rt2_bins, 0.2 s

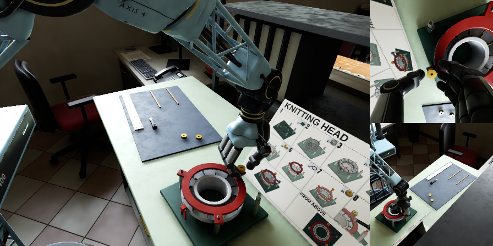R 788 -77 122, 0 0 -100, -99 11 0, 30, tips 0 -28 176, 30 25 178, 0 25 178, -30 25 178. Base. Camera 476 -516 632, 23 79 -57, 96 -28 0

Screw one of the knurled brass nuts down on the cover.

0 128 128 129 128 128 133 204 128 128 128 128 128 128 128 128 128 128 128 128 128 128 128
